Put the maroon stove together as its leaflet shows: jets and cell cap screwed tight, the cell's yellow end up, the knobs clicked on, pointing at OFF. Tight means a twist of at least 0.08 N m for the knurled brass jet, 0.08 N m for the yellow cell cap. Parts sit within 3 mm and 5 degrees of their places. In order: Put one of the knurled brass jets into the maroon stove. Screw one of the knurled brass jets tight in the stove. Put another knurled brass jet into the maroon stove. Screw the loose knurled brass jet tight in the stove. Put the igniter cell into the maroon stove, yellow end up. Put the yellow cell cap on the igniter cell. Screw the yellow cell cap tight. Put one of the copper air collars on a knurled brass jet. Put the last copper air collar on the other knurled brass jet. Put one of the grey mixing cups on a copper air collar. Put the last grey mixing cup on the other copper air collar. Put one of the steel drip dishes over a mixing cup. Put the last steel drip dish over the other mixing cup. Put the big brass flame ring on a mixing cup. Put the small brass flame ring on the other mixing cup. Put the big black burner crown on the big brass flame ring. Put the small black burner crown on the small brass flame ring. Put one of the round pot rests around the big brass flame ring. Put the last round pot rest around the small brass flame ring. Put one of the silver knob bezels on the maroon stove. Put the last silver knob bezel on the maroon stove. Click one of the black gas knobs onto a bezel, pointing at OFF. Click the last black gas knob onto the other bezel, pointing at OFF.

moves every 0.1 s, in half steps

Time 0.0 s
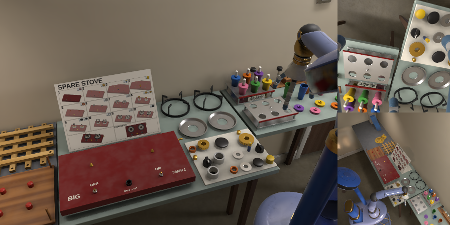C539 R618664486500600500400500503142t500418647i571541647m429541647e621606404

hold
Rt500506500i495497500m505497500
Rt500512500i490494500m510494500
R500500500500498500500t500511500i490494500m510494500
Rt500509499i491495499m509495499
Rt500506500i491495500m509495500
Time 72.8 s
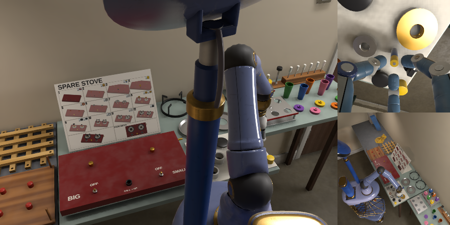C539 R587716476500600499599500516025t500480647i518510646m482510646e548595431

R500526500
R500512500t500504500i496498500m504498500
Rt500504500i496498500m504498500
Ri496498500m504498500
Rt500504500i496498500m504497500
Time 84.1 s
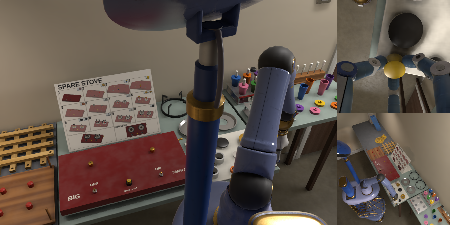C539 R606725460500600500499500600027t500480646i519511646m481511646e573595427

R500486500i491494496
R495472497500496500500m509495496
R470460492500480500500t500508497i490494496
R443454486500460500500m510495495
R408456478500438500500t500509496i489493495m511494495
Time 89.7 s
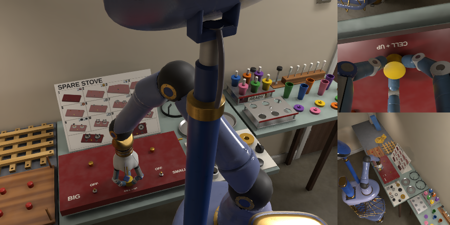C539 R462713424500600500412500548026t500480646i519511645m482511646e505587394

R498502499500624500500
R498502499500624500500
R500502500500626500500
R500504500500626500500
R500502500500624500500e473512463
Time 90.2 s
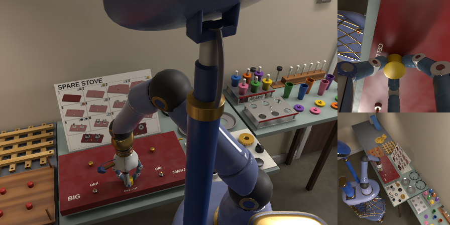C539 R462713424500600500504500600026t500480646i519511645m482511646e500589386

R500502500501624498500
R498504499501624498500
R500502500500626500500
R500502500500620500500
R500502500501598498500
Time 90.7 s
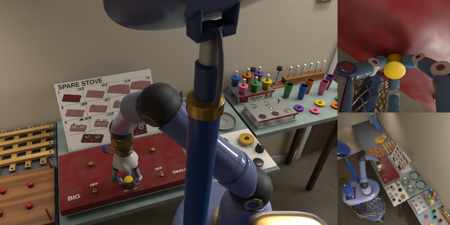C539 R461713424500600500591500541026t500480646i519511645m482511646e494592377

R500502500499570497500
R500502500500540500500
Ri482492491m515491492
hold
hold
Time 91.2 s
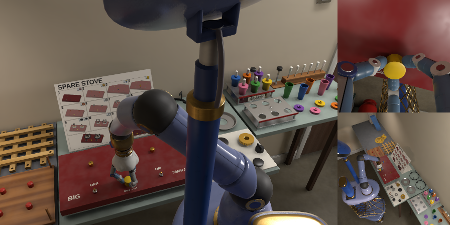C539 R461713424500600500600500510026t500480646i519511645m482510646e493593374

R500502500498498499500t500506497i491496496m508495496
R500502500498492499500t500499500i500499500m501500500
R503502499500468500500i501500500m500501500
R503502499500440500500t500499500i502500500m499501500
R500500500500410500500t500498500i502501500m499502500
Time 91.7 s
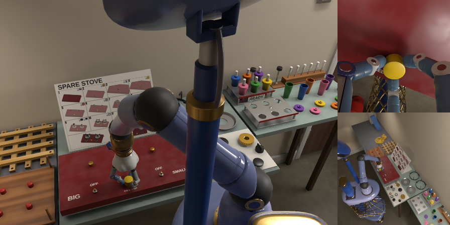C539 R461713424500600500595500531030t500478646i521512646m480511646e494593376

R500500500499388502500t500498500i502501500m498502500e517488528
R502498501499378502500t500494500i504502500m496503500
R502498501499376502500
R500498500500378500500i502501500
R500498500500378500500i501501501
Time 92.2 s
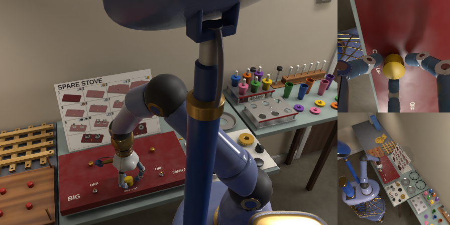C539 R461713424500600500519500598040t500472646i524514646m476514646e499589384

R500498500500378500500t500499500
R502498501499378502500
R500498500499378502500
R500500500500378500500
R500500500500378500500
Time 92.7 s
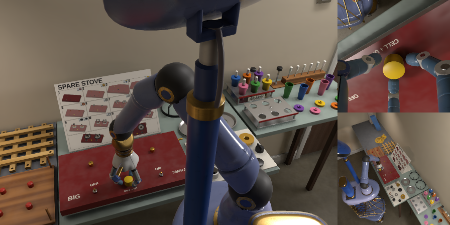C539 R461713424500600501420499560042t500471646i525515647m475514646e505587393

R500500500498378499500e516500527
R500498500498378499500
R500500500500378500500
R502500501500376500500
R500500500500380500500t500502500i498498500m502499500
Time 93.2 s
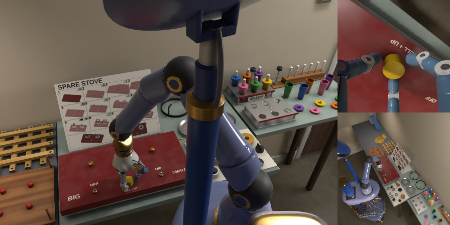C539 R461713424500600500411500455042t500471646i525515647m475514646e509588401

R500500500500396500500t500504500i496497500m503498500
R500500500500420500500t500504500i496497500m503498500
R500500500500452500500t500504500i495498500m503498500
R500500500500486500500t500504500i495498500m504498500
R500500500500524500500t500504500i495498500
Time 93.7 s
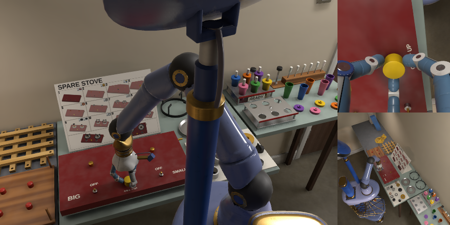C539 R461713424500600500452500412031t500477646i520512647m479512646e512588406

R500500500500558500500t500504500i500500499m504498500
R500500500500590500500t500501499i496498498m502498499
R500500500500612500500t500507497i489494495m508494496
R500500500500622500500t500512494i482490491m514491492e478496463
R500500500500624500500t500514494i480489490m516490491
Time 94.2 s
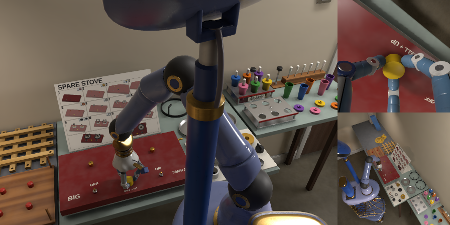C539 R461713424500600500403500474027t500479646i519511646m482511646e508588400

R500498500500624500500i481490490
R500498500500624500500i482490491
R500498500500622500500
R500498500500622500500
R500498500501622498500
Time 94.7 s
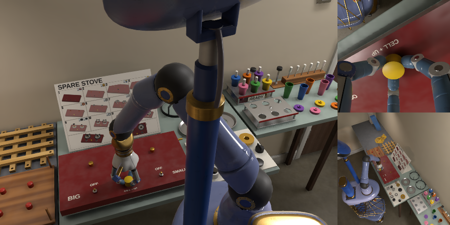C539 R461713424500600500434500576026t500479646i518511646m482510646e503588392

R502500501501622498500e476506462
R500500500501624498500
R501498498500624500500
R501498498500622500500
R501500498501622498500
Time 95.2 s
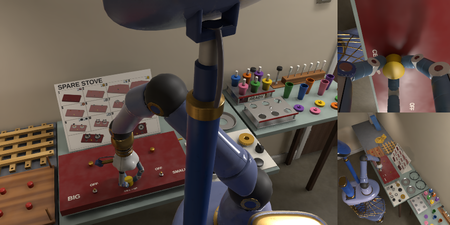C539 R461713424500600499539501592026t500479646i518511646m482510646e498590383

R500500500501622498500
R500498500501622498500e476516462
R500498500501622498500
R501500498501622498500
R501500498501624498500i483488491m516492492
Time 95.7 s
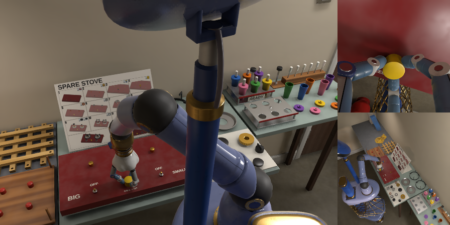C539 R461713424500600500600500507026t500479646i518511646m482511646e492594374

R500500500500616500500
R500498500500582500500
R500498500500542500500e488512483
R500498500498516499500
Rt500508497i487492494m510493496
